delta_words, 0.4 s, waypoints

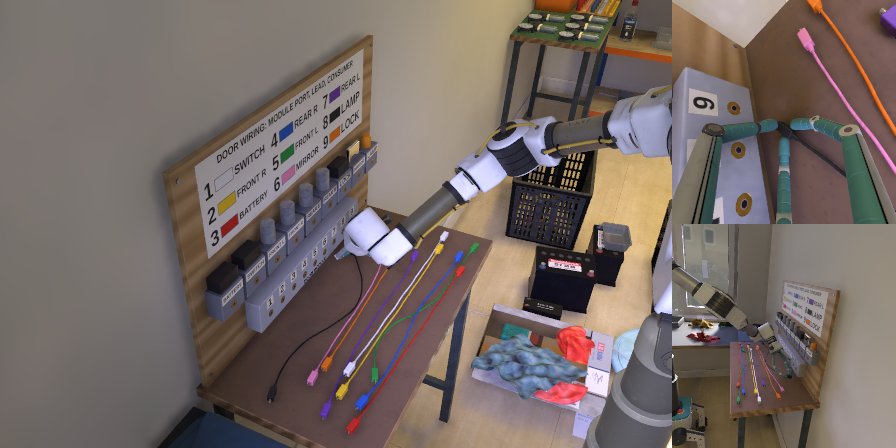R 47 1006 1312, -7 72 69, 8 70 -71, 20, tips 0 -17 199, 15 8 199, -14 8 199. Base. Camera 1025, 0 58 82, 100 0 0

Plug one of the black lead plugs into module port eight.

R left 1 down 6 away 1 tipaway 0 close 6t500507500i499499500m501499500 B500500500
